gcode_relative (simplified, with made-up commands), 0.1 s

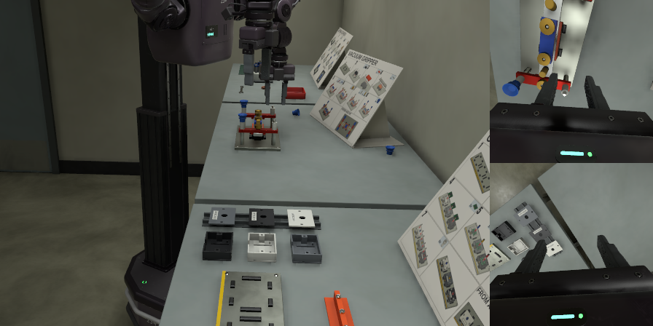R 494 -350 1155, 0 0 -100, -7 100 0, 79. L 342 43 995, 0 -1 -100, 79 61 -1, 42. Base. Camera 1085 -1391 1390, -48 80 -36, 85 52 2

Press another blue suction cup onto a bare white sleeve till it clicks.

T2 G91 G1 X8.0 Y14.2 Z-3.0 A-0.1 B-0.1 C2.1 S41.8
